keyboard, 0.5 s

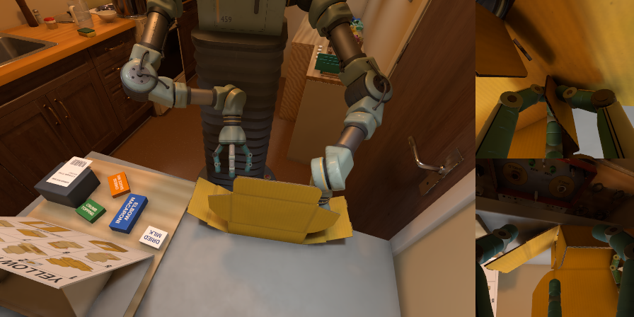R -3 576 501, 2 77 -64, 86 -34 -38, 101, tips 0 -58 147, 51 30 147, -51 30 147. L 212 621 323, -2 100 -3, 98 1 -22, 0, tips 0 9 143, 5 -4 143, -5 -4 142. Base. Camera 649, 2 72 70, 100 -3 0

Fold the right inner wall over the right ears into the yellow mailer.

R> a92 r5 w1 i12 l9 x11 thumb 0 -1 0 index -2 -1 0 middle 2 -1 0 L> a1 z12
